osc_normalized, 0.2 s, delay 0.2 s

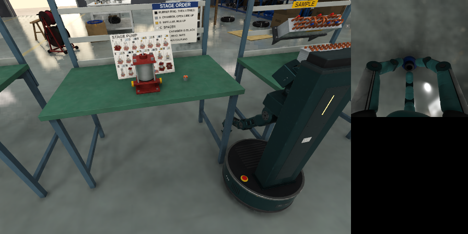R 601 -14 24, 0 0 -100, -98 18 0, 32, tips 0 -25 151, 21 12 151, -21 12 151. Base. Camera -656 761 1328, 78 -14 -62, -20 -98 -3

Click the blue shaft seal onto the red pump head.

[0.000, 0.000, 0.000, 0.000, 0.000, 0.000, 0.50, 0.000, 0.017, 0.005, -0.020, -0.015, 0.002, 0.020, -0.015, 0.002, 0.000, 0.000, 0.000]
